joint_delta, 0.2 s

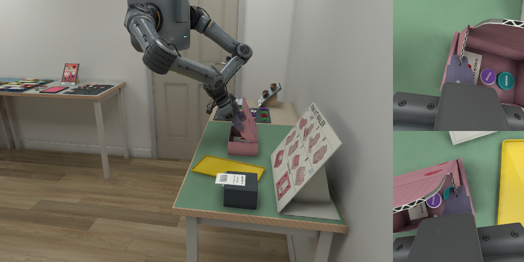R joints 66 43 -104 113 -35 -50 123, 464 -124 135, 53 15 -83, 22 -98 -4, 2. L joints 58 14 -126 104 63 -104 77, 405 52 129, 66 24 -71, 37 -93 3, 2. Torso joints 648. Base. Camera 846 -1294 605, -42 83 -37, 89 45 -1

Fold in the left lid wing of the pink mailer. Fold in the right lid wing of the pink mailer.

R486521401511773465316498 L542432390467448472655498 T502
